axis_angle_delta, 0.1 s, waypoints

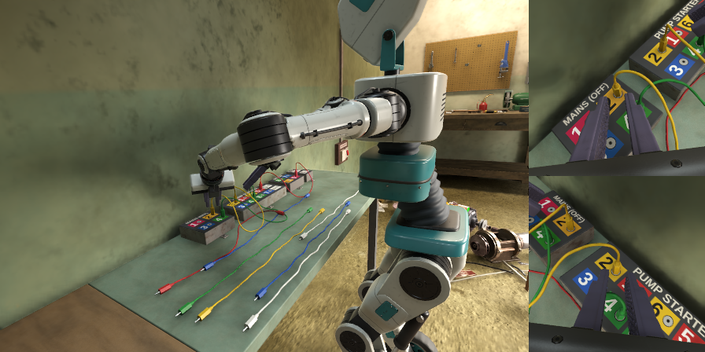R 577 88 114, 55 45 -70, 64 -77 0, 22. L 576 286 112, 54 -45 -71, -65 -76 -1, 22. Base. Camera -111 942 450, 55 -79 -27, -83 -56 -7

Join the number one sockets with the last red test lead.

right position: -1.7 -1.0 2.7; rotation: -0.61 0.17 0.77 0.7
left position: -1.2 0.4 2.6; rotation: 0.80 0.43 -0.42 4.7
base: 0.0 0.0 0.0
